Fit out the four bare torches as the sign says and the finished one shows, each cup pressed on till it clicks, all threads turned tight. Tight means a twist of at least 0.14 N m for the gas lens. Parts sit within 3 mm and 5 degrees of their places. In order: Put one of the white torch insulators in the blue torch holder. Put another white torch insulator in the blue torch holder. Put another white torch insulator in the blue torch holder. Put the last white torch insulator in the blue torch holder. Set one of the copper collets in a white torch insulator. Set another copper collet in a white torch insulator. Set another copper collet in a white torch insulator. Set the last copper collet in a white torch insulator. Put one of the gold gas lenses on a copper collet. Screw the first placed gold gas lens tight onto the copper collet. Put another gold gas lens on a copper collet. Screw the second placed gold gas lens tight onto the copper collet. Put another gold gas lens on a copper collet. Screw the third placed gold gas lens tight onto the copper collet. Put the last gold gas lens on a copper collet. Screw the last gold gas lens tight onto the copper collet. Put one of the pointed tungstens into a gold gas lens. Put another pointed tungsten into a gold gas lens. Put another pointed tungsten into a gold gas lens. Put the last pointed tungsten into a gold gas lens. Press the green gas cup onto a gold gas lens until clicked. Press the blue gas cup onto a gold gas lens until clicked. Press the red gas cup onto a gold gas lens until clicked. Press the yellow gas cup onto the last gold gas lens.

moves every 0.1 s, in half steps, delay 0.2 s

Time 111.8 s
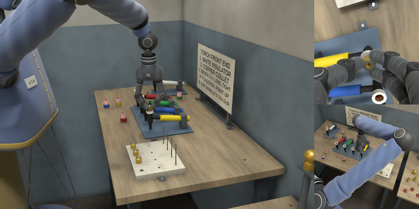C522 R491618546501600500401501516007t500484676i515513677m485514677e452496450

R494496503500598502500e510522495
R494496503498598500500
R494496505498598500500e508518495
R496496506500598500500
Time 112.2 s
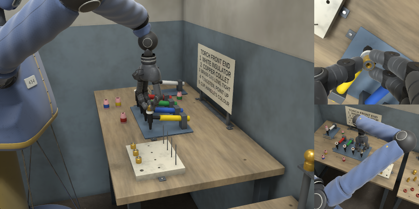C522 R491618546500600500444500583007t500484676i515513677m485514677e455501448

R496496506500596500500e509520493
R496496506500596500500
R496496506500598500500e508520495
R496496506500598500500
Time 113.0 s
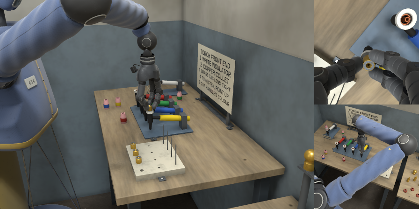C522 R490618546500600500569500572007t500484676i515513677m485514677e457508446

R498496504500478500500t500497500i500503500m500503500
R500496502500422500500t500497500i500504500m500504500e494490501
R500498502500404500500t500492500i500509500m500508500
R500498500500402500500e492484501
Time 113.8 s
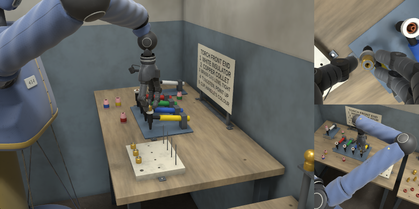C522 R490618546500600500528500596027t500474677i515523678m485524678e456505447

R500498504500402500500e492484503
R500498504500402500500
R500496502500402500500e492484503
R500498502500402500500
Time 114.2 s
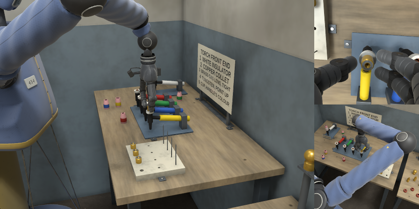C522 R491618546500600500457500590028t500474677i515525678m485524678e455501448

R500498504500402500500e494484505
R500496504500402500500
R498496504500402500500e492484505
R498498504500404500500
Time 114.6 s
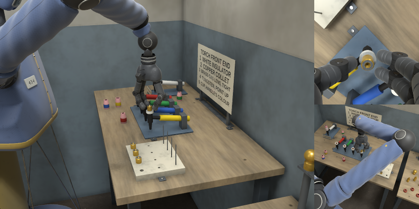C522 R491618546500600500412500547029t500474677i515525678m485524678e454498450

R498498504502404500500e491484507
R498498504502402500500
R498496504500402500500
R498498504500402500500e491484511
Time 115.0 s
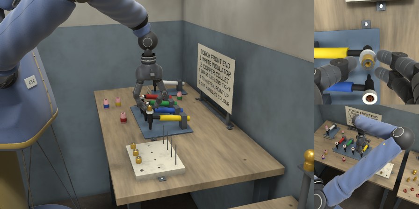C522 R491618547500600500405500468029t500474677i515525678m485524678e451493452

R498498504500402500500
R496496504500402500500
R496496502500402500500e491482509
R496498502500402500500
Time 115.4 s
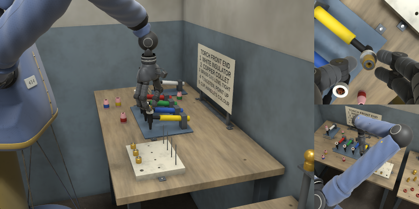C522 R491618547500600500443500418029t500474677i515525678m485524678e449490454

R496498502500404500500t500505500i500494500m500496501e489480511
R496498502502404500500
R496496502502402500500t500505500i500494500m500495500e487480511
R496498502500402500500t500505500i500494500m500494500
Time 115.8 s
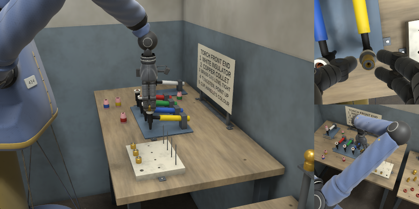C522 R490618547500600500520500402025t500476677i515523679m485523678e446484457

R496498502500402500500t500505500i500494500m500494500
R496496500500402500500t500505500i500494500m500494500e489482513
R496496500500402500500t500505500i500494500m500499500
R498498500500418500500t500502499i500497499m500498499
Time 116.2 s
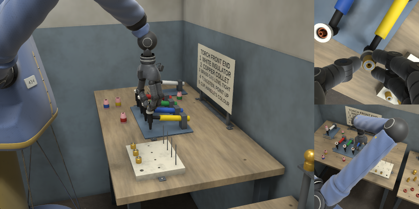C522 R490618547500600500575500433014t500481677i515517679m485518679e444481460

R498498502500454500500t500507497i500493497m500494497
Rt500512494i500490495m500489495
Rt500511495i500492496m500490496
Rt500509496i500493497m500492497
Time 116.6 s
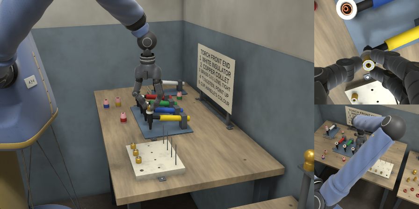C522 R490618547500600500599500483010t500483677i515514679m485516678e442477462

R498496502500516500500
R500496502500552500500e507512491
R500494502500584500500
R500494504500596500500t500510496m500492497
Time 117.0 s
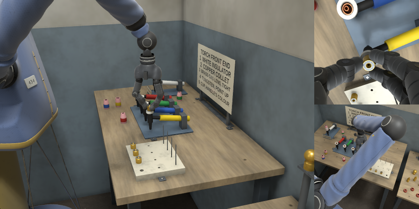C522 R490618547500600500598500480008t500484676i515513678m485515678e442478462

R500496502500598500500t500512495i500492497m500490497e515524483
R500496502498598500500t500514494i500491496m500489496
R500496504498598500500
R500496502498598498500m500490496e511522485
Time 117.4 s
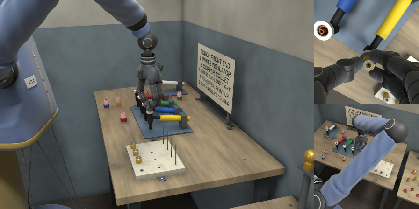C522 R490618547499600501565501424008t500483676i515513678m485515678e445482459

R500496502500598498500i500491496
R498496502500598500500
R498496502500598500500e513522487
R498496500498598500500
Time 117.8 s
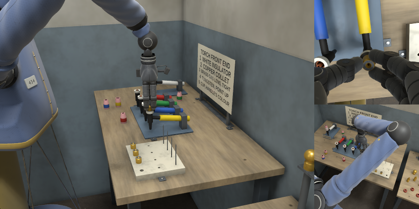C522 R491618547500600501489501401007t500484676i515512678m485514678e448488454

R498496502498598500500
R498496500500598500500e511524487
R498496500500598500500
R496496502498598500500
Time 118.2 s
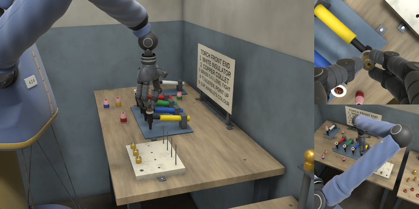C522 R491618547500600500432500427007t500484676i515512678m485514678e450491453

R496496502498598500500e511520493
R496496502500596500500
R496496502500596500500e507520489
R496496502498598500500
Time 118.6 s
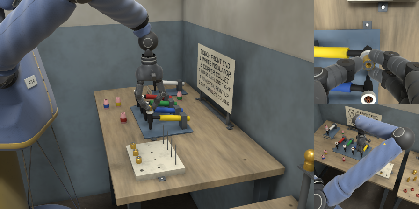C522 R491618547500600500400500491007t500484676i515512678m485514678e452495451

R496496502498598500500
R496496502500598500500e509520491
R496496502500598500500
R496496504500598500500
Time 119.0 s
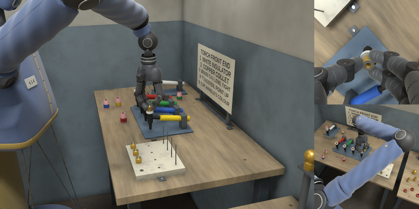C522 R491618546500600500425500566007t500484676i515512677m485514678e454500448

R496496504500598500500e509518493
R496496504498598500500
R496496504498598500500
R496496504500598500500e507520493
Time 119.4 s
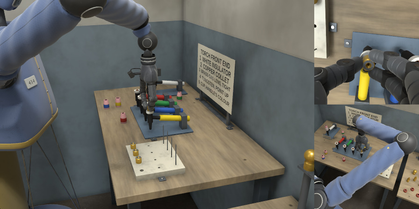C522 R490618546500600500488500599007t500484676i515512677m485514678e456504447

R496496504500598500500
R496496506500598500500
R497496506500598500500t500508497i500495498m500495498e506518495
R497496506500598500500t500501500i500499500m500499500
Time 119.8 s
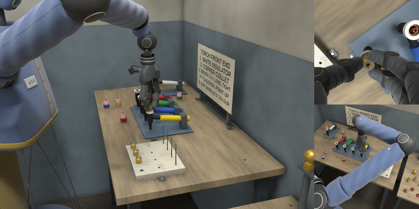C522 R490618546500600500557500582007t500484676i515512677m485514678e458508446

R498496504498580500500t500499500i500501500m500501500
R498496502500510500500t500498500i500503500m500502500e502504498
R498496502500440500500t500497500i500504500m500504500e494488499
R498496500500408500500t500493500i500509500m500508500
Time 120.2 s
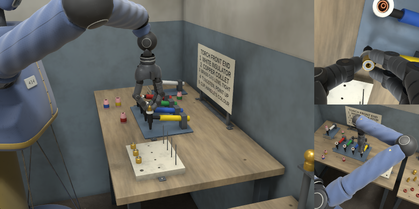C522 R490618546499600500593501536010t500482677i515513678m485515678e459510446

R500498500500404500500t500491500i500510500m500509500
R500498500500404500500t500495500i500508500m500506500e494488499
R500498502500404500500i500504500
R500496502500404500500e492484503
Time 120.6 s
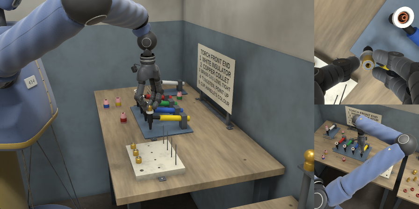C522 R490618546500600500559500580023t500476677i515520678m485522678e458508446

R500498502500404500500
R500498502500404500500e492486501
R500498502500404500500
R500496502500404500500e492484503
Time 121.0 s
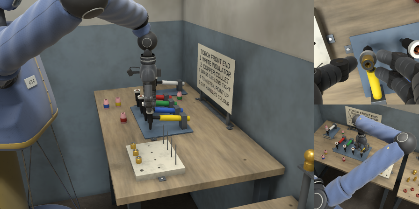C522 R490618546500600500484500599028t500474677i515524678m485524678e455503447

R500496504500404500500
R500498504500404500500e494486505
R500498504500404500500
R500496504500404500500e492484505
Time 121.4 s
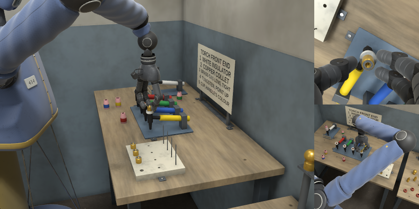C522 R491618546500600500429500570028t500474677i515524678m485524678e454500448

R498498504500404500500
R498498504500404500500e494484505
R498498504500402500500
R498496504500400500500e491482507
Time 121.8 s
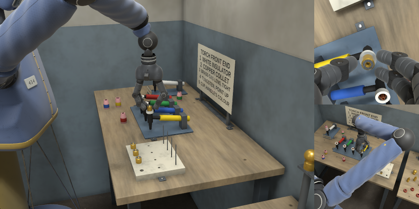C522 R491618547500600500400500498028t500474677i515524678m485524678e452495451

R496498504500400500500
R496496504502400500500e489482509
R498498504500400500500t500506500i500495500m500495500
R498496504500400500500
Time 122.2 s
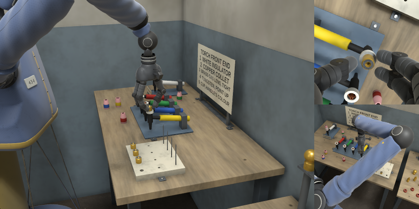C522 R491618547500600500428500431028t500474677i515524678m485524678e450491453

R496498502500400500500m500495500e489484509
R496496502502400500500t500506500i500495500m500495500
R494498501500398500500t500505500i500495500m500495500e489480511
R496498502500398500500t500505500m500495500
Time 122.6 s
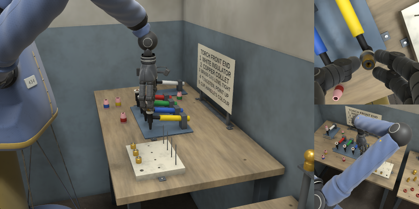C522 R490618547500600500493500400018t500480677i515520678m485520678e447486456

R496498502500406500500t500500499i500495500m500495500e489480513
R498498500500442500500t500502499i500499500m500499500
R498496500500478500500t500507497i500496498m500496498
Rt500513495i500493497m500494497
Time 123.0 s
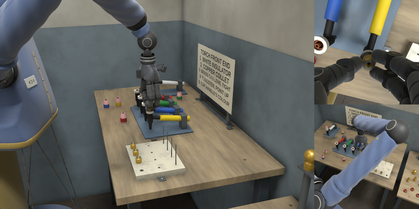C522 R490618547500600500559500419011t500482677i515516678m485515678e445482459

Rt500517494i500489496m500491496
R500496502500508500500i500490496
R500496502500542500500t500515494
R502498502500578500500
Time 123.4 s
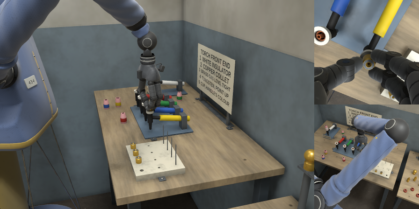C522 R490618547500600500562500422008t500484676i515515678m485514677e445482459

R502498502498596500500m500491496e515524487
R502496502498600500500
R502498502498600498500e513522487
R500498500500600498500
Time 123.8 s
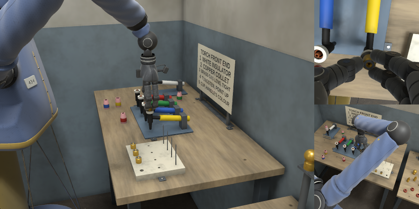C522 R490618548499600500511500401007t500485677i515515677m485514677e448487456

R500496500500600500500e511522487
R500496500498598500500
R498498500498598500500
R498498498500598500500e511524485
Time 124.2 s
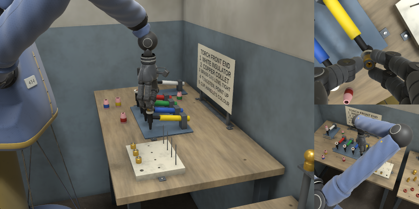C522 R491618547500600501450501414007t500485677i515515677m485514677e449490454

R498496498500598500500
R496498500498600500500
R496498500498596500500e511522491
R496496500500566500500
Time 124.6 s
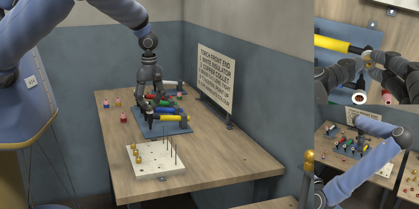C522 R491618547500600501405501469007t500485677i515514677m485514677e451494451

R494496501500528500500
hold
hold
R496496504500524500500
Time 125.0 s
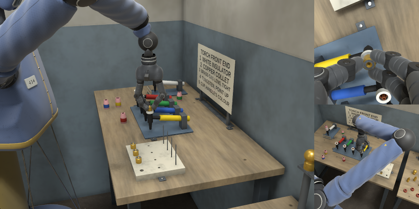C522 R491618547501600500401501517007t500484677i515514677m485513677e453497450

R498496504500548500500t500523489i500485494m500486495
R498496504500560502500t500531483i500478490m500479491e506512497
R496496504500560502500t500531482i500477489
R496496504498560500500t500532482i500476489m500479490
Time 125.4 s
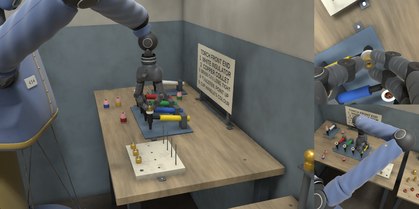C522 R491618546501600500406501533007t500485677i515514677m485513677e453498449

R496496504498560500500m500480491
R496496504500560500500e506512495
R496496504500560500500
R496496506500562498500e502508496
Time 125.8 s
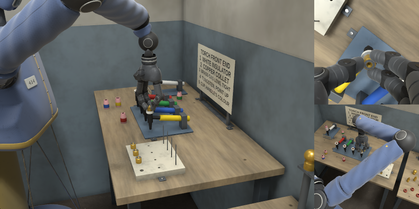C522 R491618546500600499430500571005t500486676i515514677m485512677e455501449

R496496506500562498500e490484505
R496496506500560500500e489480507
R497496506500560500500
R497496506500560500500
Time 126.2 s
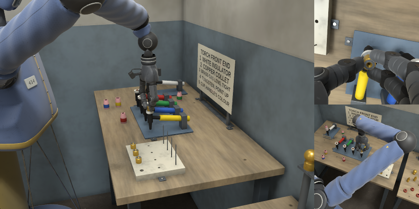C522 R491618546500600500473500596004t500486676i515514677m485511677e454499449

R497496506500560500500e506512495
R497496506500560500500
R497496506500562500500
R497496506500562500500e502508496
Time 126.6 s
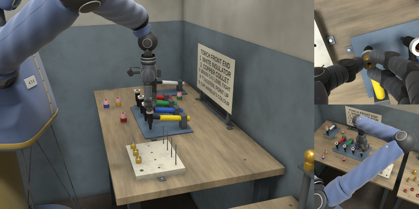C522 R491618546500600500511500599004t500486676i515513677m485511677e454500448

R497496506500558498500e489478509
R498498502500492500500e502506496
hold
R500498502
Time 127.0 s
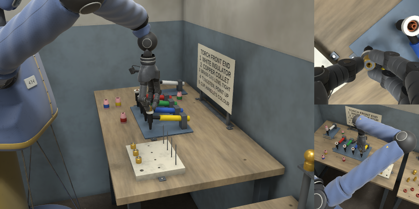C522 R490618546500600500552500585004t500486676i515512677m485513677e454500448

hold
hold
R500498504500512500500
R500498504500524500500t500527485i500481491m500483492e496492504
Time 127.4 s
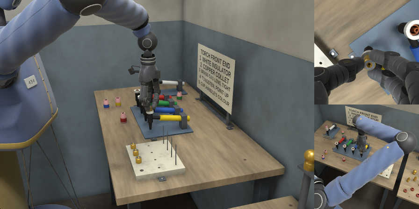C522 R490618546499600500541500591004t500486676i515513677m485512677e455502447

R500498502500518500500t500526487i500483492m500484493
Rt500528484i500480490m500481491
R500498502t500531482i500478489m500478490
hold
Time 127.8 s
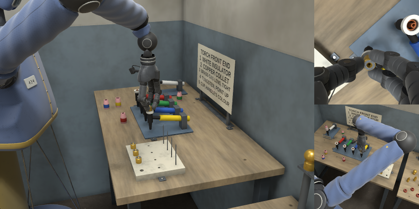C522 R490618546499600500550500586004t500486676i515513677m485513677e454501448

R498498502500500500500
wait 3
Rt500527485i500481491m500481491
Rt500512495i500492497m500492497
Rt500499500i500501500m500501500
Rt500498500i500502500m500502500
Rt500497500i500503500m500502500
Rt500497500i500504500m500503500
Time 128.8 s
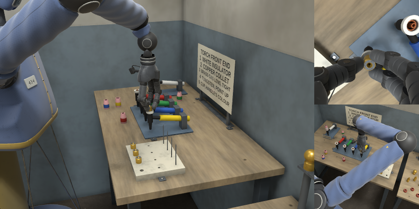C522 R490618546499600501550500587007t500484676i515514677m485515677e454501447

Rt500491499i500510500m500509500
Rt500492500i500511500m500510500
Ri500510500m500509500
Ri500503501m500503501
R498496502
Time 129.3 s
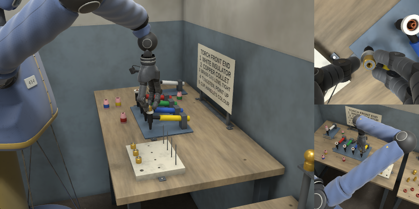C522 R490618545499600500550500586026t500476676i515524677m485524677e454501447

R500484502
R500470502498502500500m500499500
R498458498i500499500
R497452490500498500500
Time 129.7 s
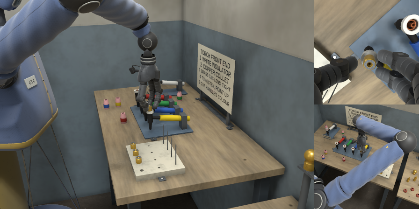C522 R490617545499600500550500586028t500475676i515526678m485525678e454500447

R495462469500476500500e471482469
R492480449500452500500e465486459
R491494441500438500500e466494451
R491502439500434500500e468502449
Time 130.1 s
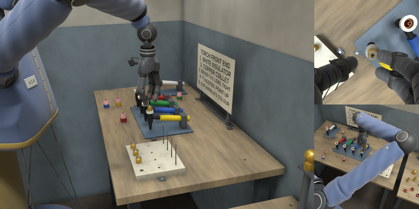C522 R490609542499600500545500589028t500475676i515525678m485525678e449496444

R493508439500432500500e468504451
R493510439500432500500e468506451
R491512441500432500500e470508451
R491512441500434500500e470508453
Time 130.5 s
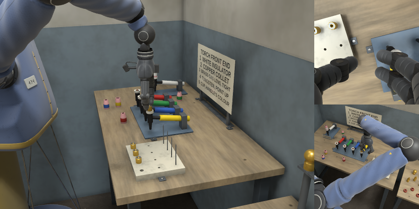C522 R488610529500600500498500600028t500475676i515525678m485525678e441495434

R491516441500434500500e472512455
R491516441500432500500e472514455
R491518441498432498500e472514457
R493518441498434498500e472516457
